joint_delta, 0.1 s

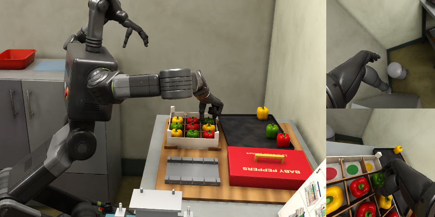R joints 128 56 -124 123 69 -47 52, 482 -186 863, 0 0 -100, 92 40 0, 31, tips 15 15 124, 15 78 126, 7 45 63, -10 42 56, -22 41 51. L joints -45 80 102 123 96 -99 24, 324 432 1051, 0 0 -100, -100 0 0, 96, tips 15 12 123, 21 -106 124, 4 -106 125, -13 -107 122, -28 -104 102. Torso joints 184. Base. Camera -146 -1572 1517, 28 89 -37, 96 -29 1

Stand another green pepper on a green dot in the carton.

R507501503500511495493501t500500500i500501500m500499500r500500500l501499501 B500500500
